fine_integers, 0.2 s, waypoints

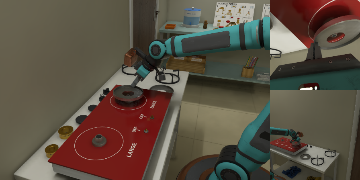R 531 -184 124, 53 -12 -84, 22 98 0, 2. Camera 381 733 593, 14 -87 -47, -99 -16 0
53117,-18392,12358,2789,25519,-805,241

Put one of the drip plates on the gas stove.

53091,-18320,11849,2817,25510,-799,0
